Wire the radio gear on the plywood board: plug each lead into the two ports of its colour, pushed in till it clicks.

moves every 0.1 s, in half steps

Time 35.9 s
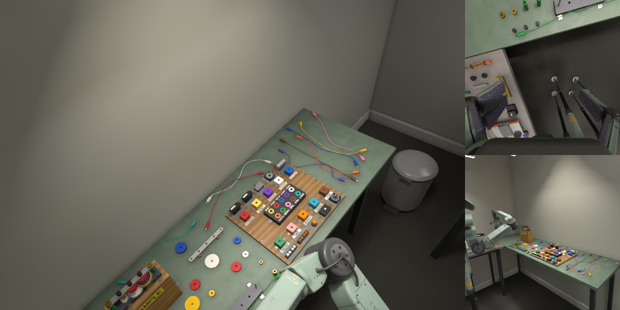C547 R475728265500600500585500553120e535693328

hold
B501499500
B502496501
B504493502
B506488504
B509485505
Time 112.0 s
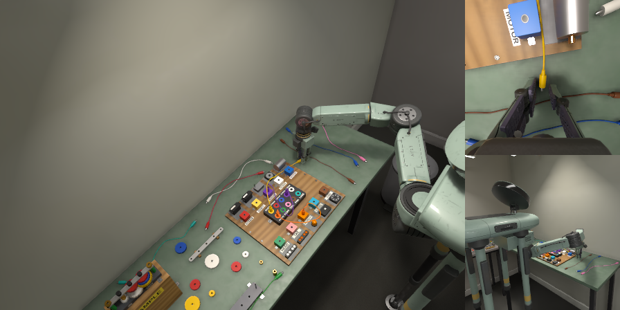C547 R546776488500600500441500581024e632708460

R487440490
R473444479
R467458477
R470474480e476500504
R481488488e487512507
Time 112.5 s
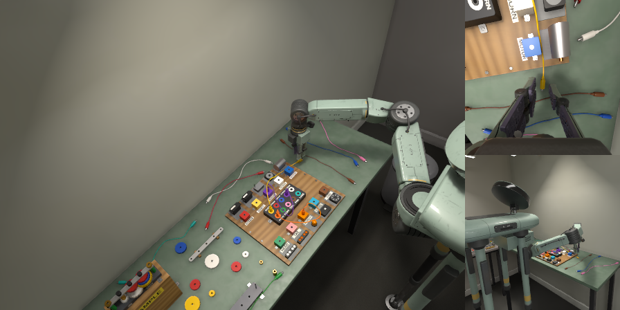C547 R540765483500600500441500581024e627703459

hold
hold
hold
R505536504498506499497
R508568506498512499500
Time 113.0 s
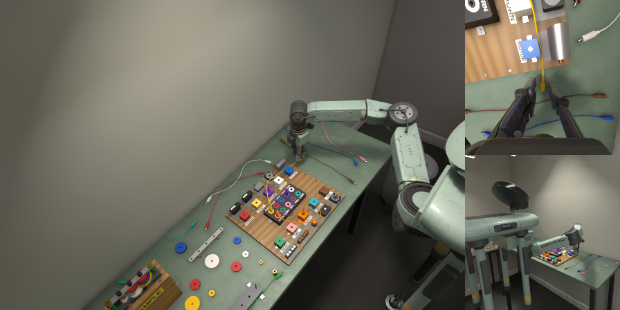C547 R540769484500600499444501583023e627705460

R508578506
R503558502
R502534501502502501500
hold
hold
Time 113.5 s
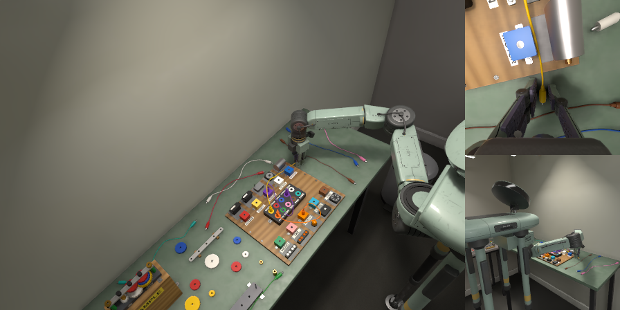C547 R541779484500600500446500584021e628710461

R500498500500500500488
R500500500
hold
hold
hold
hold
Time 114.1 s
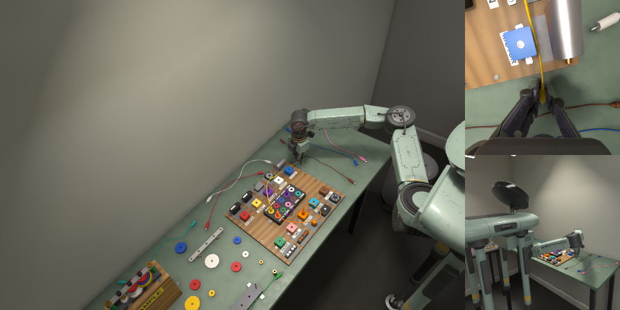C547 R541779484500600500446500584012e628710461

R500466500
R500430500499498502500
R500394500496496505500
R500380500494496508500
R498372499493496512500
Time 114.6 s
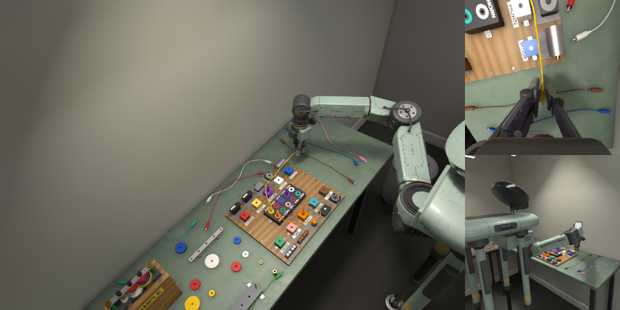C547 R540757484496600497445500583012e629703459

R495370496492494514500
R482388481489492514500
R462414458489492514500e480486497
R435450430489492514500e472500504
R417480411489492514500e458530518
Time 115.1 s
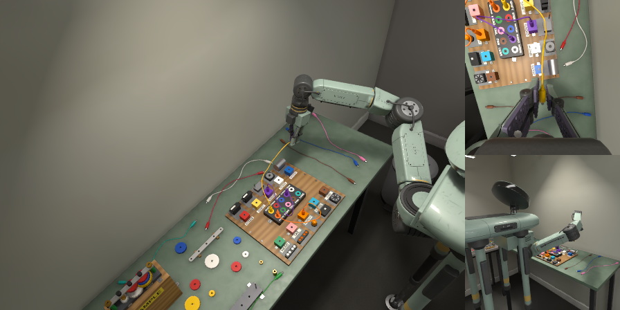C547 R531735474484598488439500579012e626697456

R409498402486492515500e453538522
R409502405486494515500e451530515
R408500401488494516500
R411500403488492516500
R412500401487492517500
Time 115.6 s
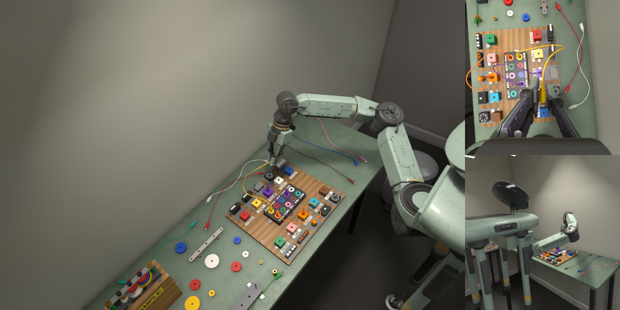C547 R508735449473593476434500575012e613703460

R411500403486492515500
R409500402486494515500
R412508404487494513500
R424538416489494514500
R435568430489494514500
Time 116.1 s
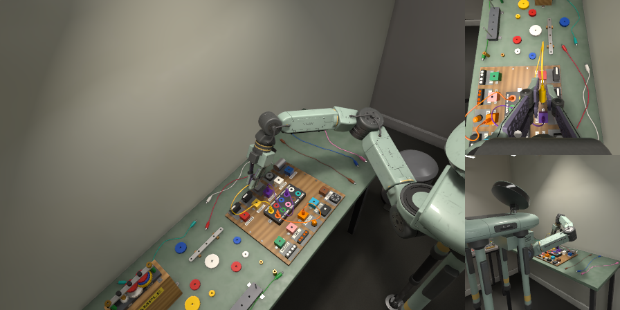C547 R486739425464586464430500571012e597707459

R459594458489494511500
R482600484491496508500
R497590498495498506500
R502568501
R502536501
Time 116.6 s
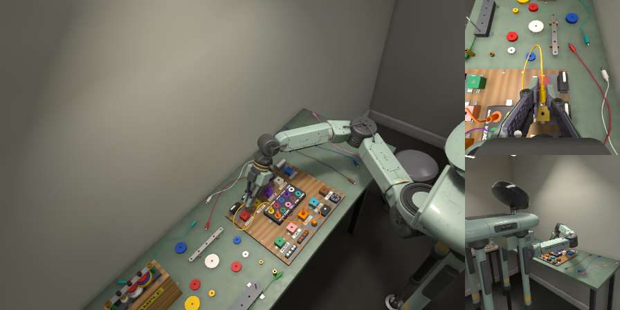C547 R483760421460582459428500569012e595720462

hold
R500502500
hold
R500500500
R500510500501500498500
R499530502505500494500
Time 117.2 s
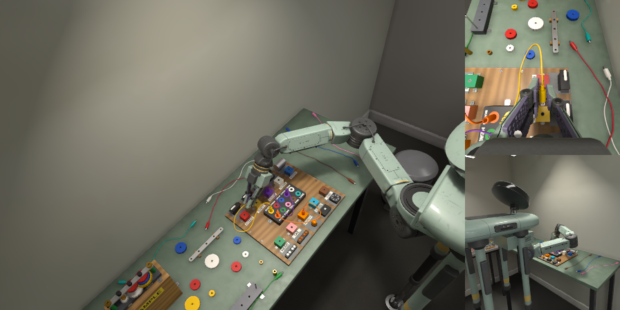C547 R483762421461583459428500569012e595721462

R497546500509500492500
R496544499509500492500
R500532500
R506512505502500497500
R510498510
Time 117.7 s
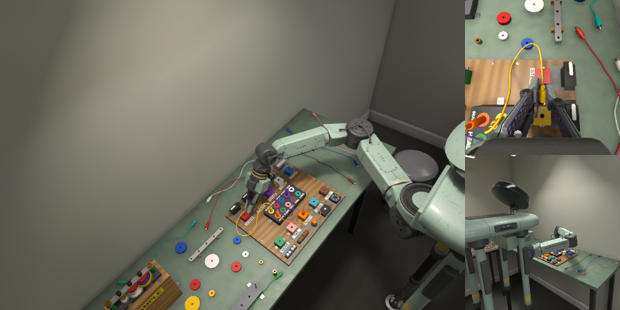C547 R483770421465586463428500569012e593721461

R508488509504500498500
R508488509506500495500
R508488509508500493500
R508490509509500492500
R508494509510500490500
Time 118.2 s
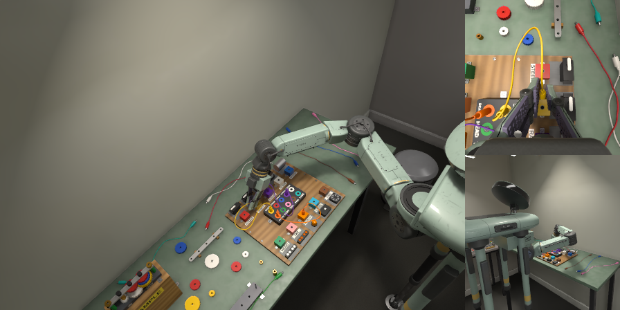C547 R485767423469590468428500569012e592717460

R507496508511500489500
R504498505510500490500
R502500504508500493500
hold
R502498501
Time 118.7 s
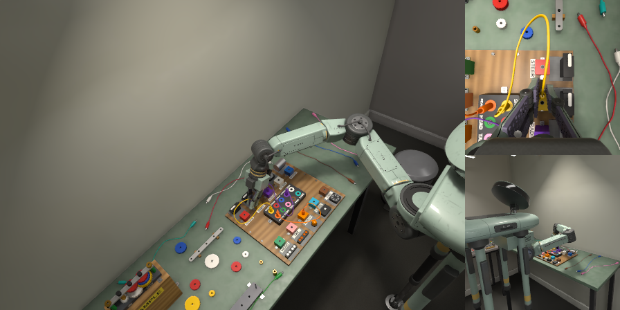C547 R485767424475593474428500569012e589712459

R500494500
R500482500501502498494
R503466502501506498494
R510464510500512500494
R518478522500520500500
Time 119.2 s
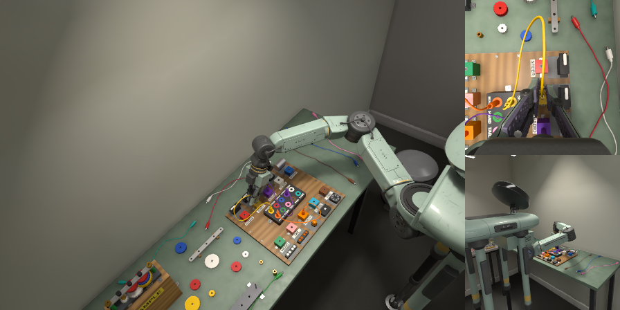C547 R487761425474593476432500573011e590709458

R518492522500520500500
hold
R502500501
hold
hold
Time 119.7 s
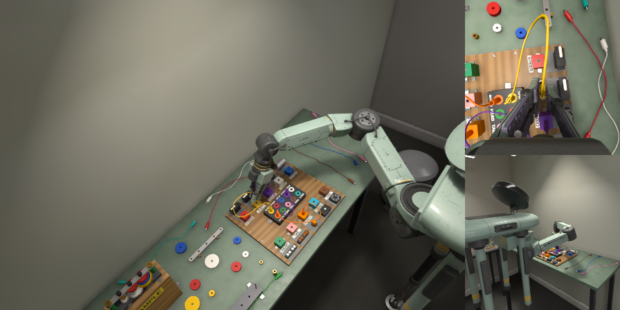C547 R488761427472594478437500578011e594707458

hold
R500508500497500500500
R501516498496500502500
R500520500
R500518500499500502500
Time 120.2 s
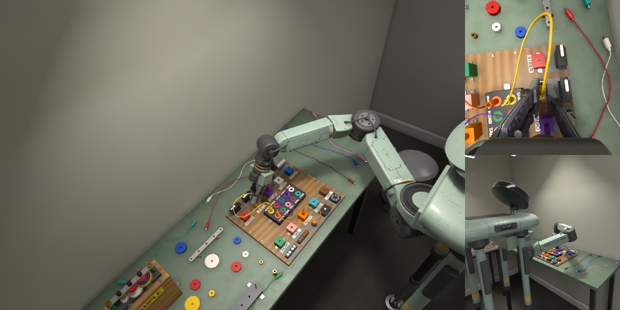C547 R488764427471593476437501578011e595709459

R500516500
R500514500
R500512500
R500512500
R500516500
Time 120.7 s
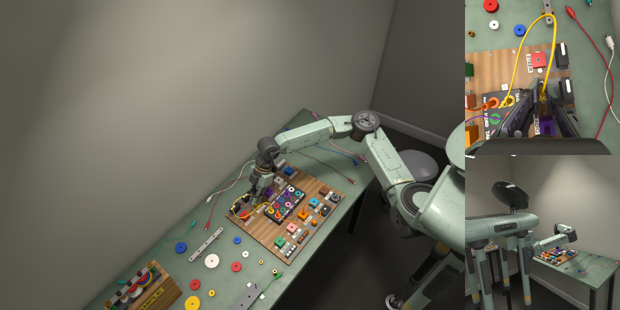C547 R488766427471593476437500578011e595710459

R500520500500500500500
R500524500
R498522499
R498526499
R498528499
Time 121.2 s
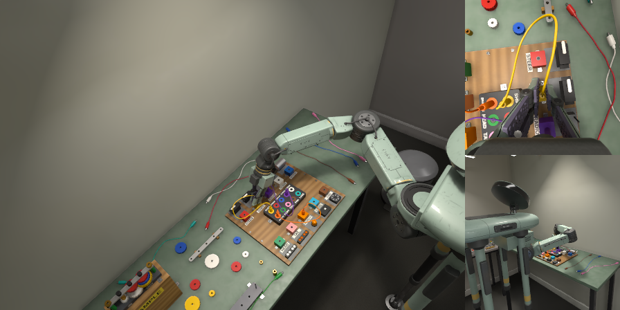C547 R489768427470593476437500578011e595710460

R498526499
hold
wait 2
R498512499
R500504500498500499510
R500502500498500499506
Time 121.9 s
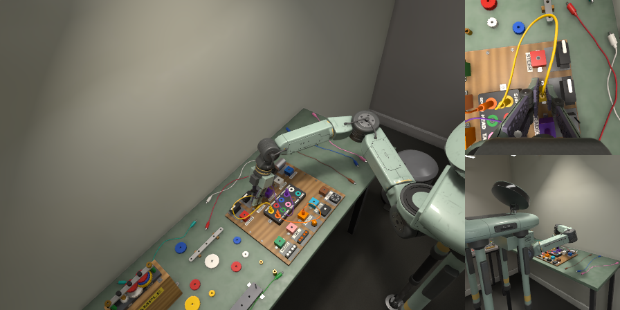C547 R489768427471593476437501578014e595711460

R501502498500500500500
hold
R500492500
R499462502500496500500
R499426502501488498507
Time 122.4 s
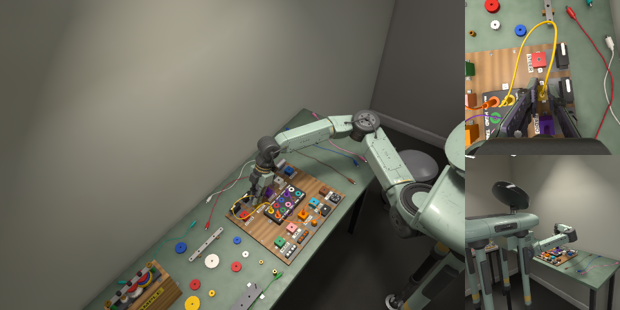C547 R489763427471593475436500577017e595710459

R503392500502462497500e473476486
R507378501504436495500e456480481
R533382513505416496500e462482483
R565406527507408498500
R594444542507406498500
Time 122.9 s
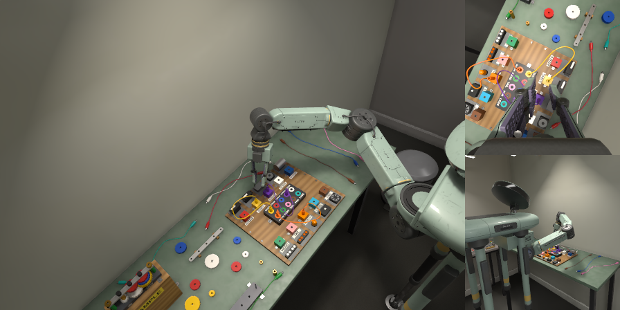C547 R498736431491594468403499525024e589704456

R606478549507408498500
R612496554508404499500
R611500553508404499500e554492509
R606502549507406501500e564472502
R606500549506404502500e571470499
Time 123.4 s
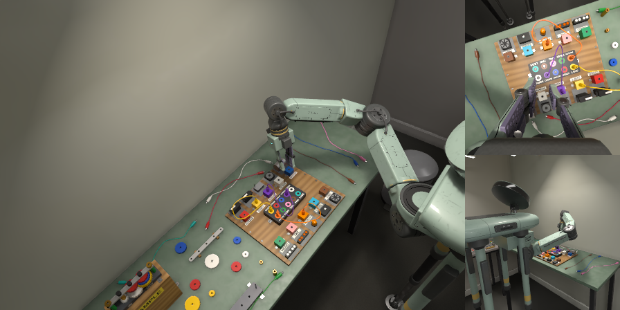C547 R525735444514597478417499445024e601702458

R602502548505406504500e577476499
R599502549506406505500e583474494
R599500549505406506500e592480493
R597498548504406505500e597482486
R599500549501406506500e601498487
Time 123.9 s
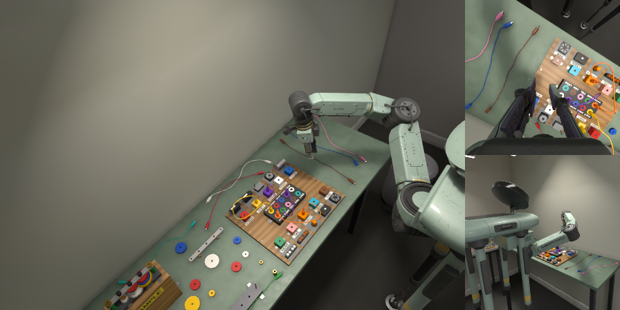C547 R551735457519598497485500401024e624697457

R597500548501406506500e606502481
R596500546499406507500e610498469
R596500546497406508500e611506465
R596500546495408506500e607512459
R597500548494406505500e604510451
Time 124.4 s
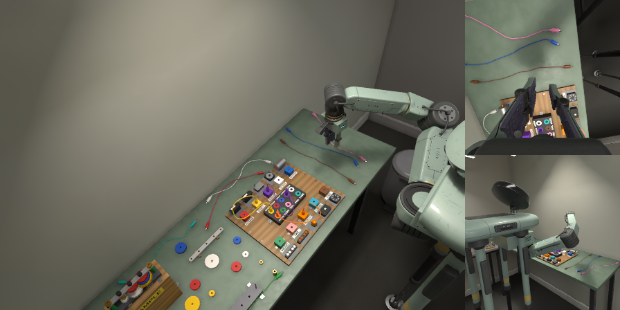C547 R575735469509599507562500421024e652699449

R600500547495406504500e595516449
R604500548495406504500e589518447
R608504550493406502500e580516446
R606512549492408501500e566506445
R593546544491408498500e555524459
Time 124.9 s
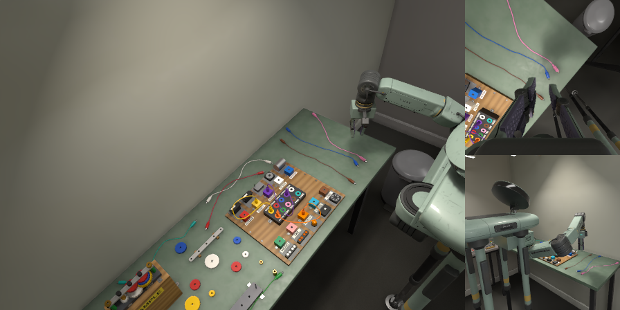C547 R602736481501600505600500493024e674703436

R576582536493408499500e545540471
R542606520494416498500e532558492
R518608506494430498500
R503594500497452498500
R498570499498478499500
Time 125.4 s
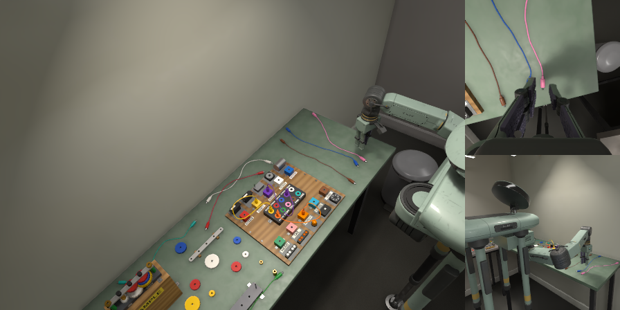C547 R610761485500600500587500549024e682717433

R498536499501494498500
hold
hold
hold
R500500500
R500506500500500500497
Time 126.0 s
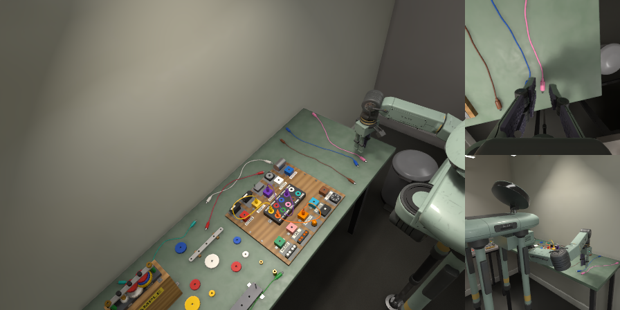C547 R610764485501600500586499550024e683719433

R505534494
R510564487499502502500
R509574489
R505564494
R500536497
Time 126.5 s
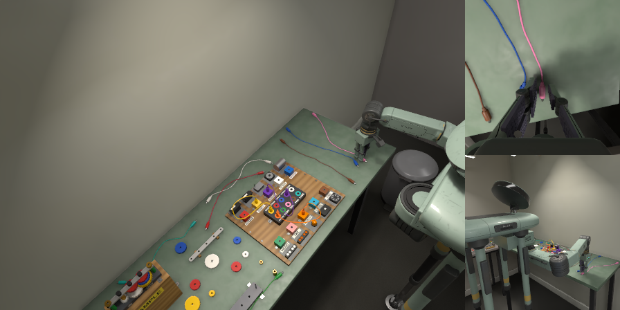C547 R612778483500600500587500550021e685726431

hold
hold
R500498500500500500488
hold
R500500500
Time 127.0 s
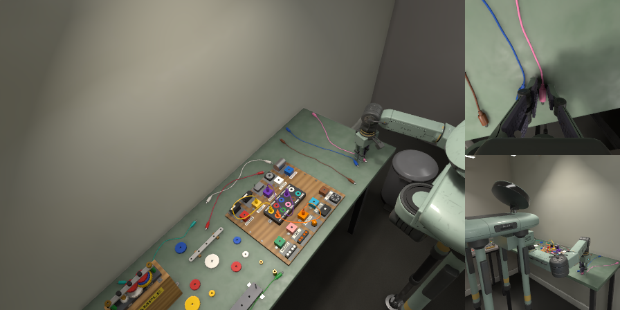C547 R612779483500600500587500550014e685727431

hold
hold
hold
Re498486499
Re498468496
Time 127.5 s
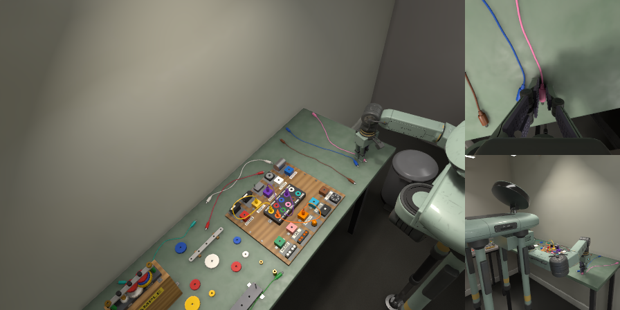C547 R612779483500600500587500550012e685726431

Re501460493
R500498500e499454492
R500474500500502500500e496452492
R502438501500504500500
R502402501502514501500
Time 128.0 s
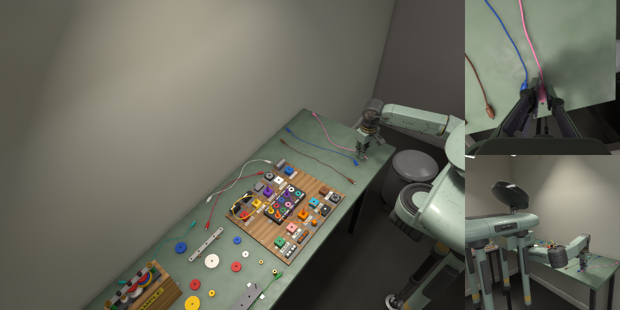C547 R612771483500600500588500548012e685715430

R502380501500524500500
R500372497500534500500
R496370492500542500500
R486374472502548501500e486452489
R475388448500546503500e492476494
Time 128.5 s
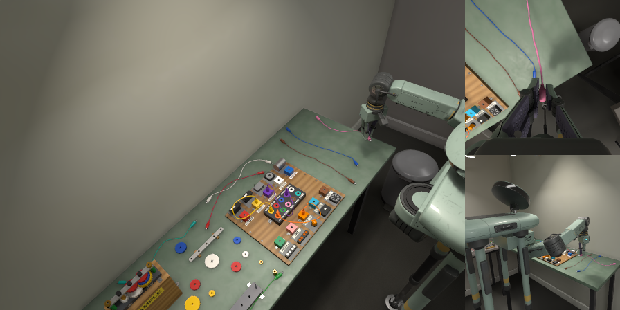C547 R611742481499600501598500519012e681699426

R464408422502540507500e503490490
R456428403503532510500e509494485
R452444389503528512500e513494480
R449452390501526516500e509494482
R434462396501524516500e495496504
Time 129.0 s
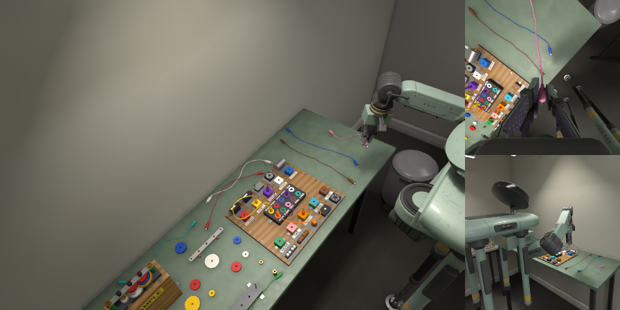C547 R598722454490599506599511488012e683697422

R417474408500520513500e471494534
R396500435506520502500e431490576
R415514467506514495500e427494578
R453512489504506495500e453498547
hold
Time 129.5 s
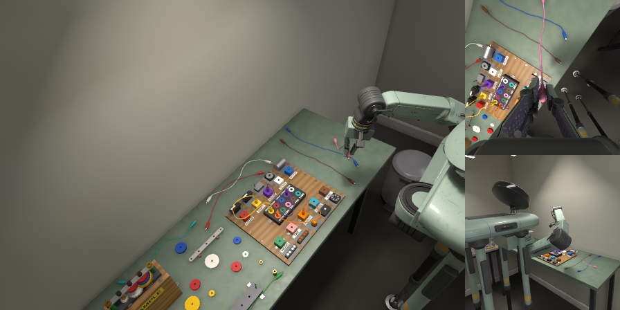C547 R581721442491599511597512477012e671694434

hold
R500502500
hold
hold
hold
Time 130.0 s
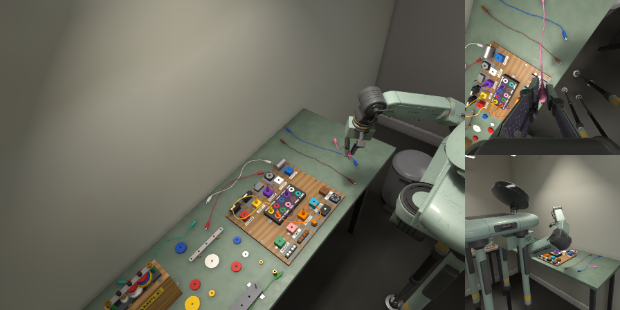C547 R581722442490599511597512477012e671695434

R468510498491506498500e465508536
R434522500482512497500e431506560
R400536498482518494500e396504576
R387542499489524491500e383490563
R380548498503530487500e368474550
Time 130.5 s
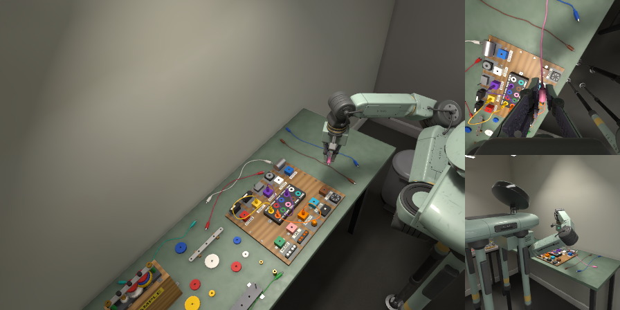C547 R560729442496600501593504463012e652695448

R388556501517536481500e355474540
R410572501539540472500e345474527
R435588503557540463500e335478514
R466598501560534458500e342488502
R488596503551528464500e367500496
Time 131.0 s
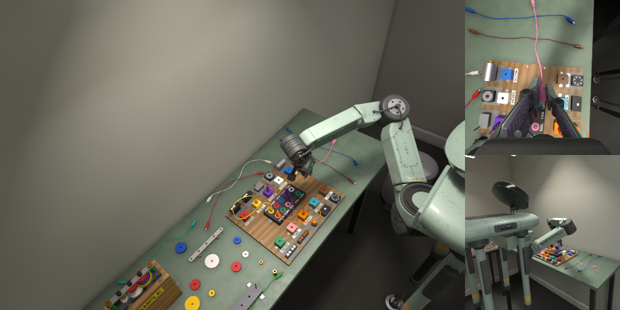C547 R543750442531589534576498435012e612689453

R499584504533518477500
R502564501516508489500
R503534500
hold
hold
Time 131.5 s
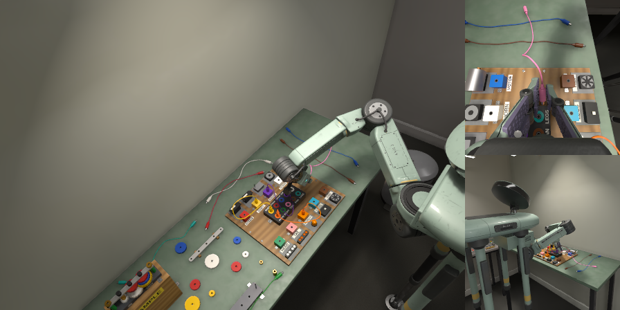C547 R543761443540582541572500431012e600692453

R498500499500500500500
hold
R500500500
hold
R500510500
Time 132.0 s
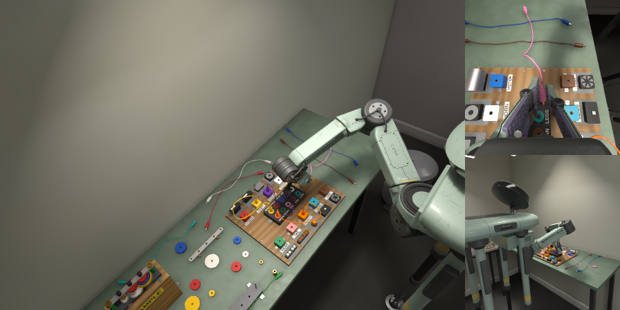C547 R543761443540582541572500431012e600692453

R500530500499500502500
R502542501498498503500
R500540503496498505500
R498528499
R495512494
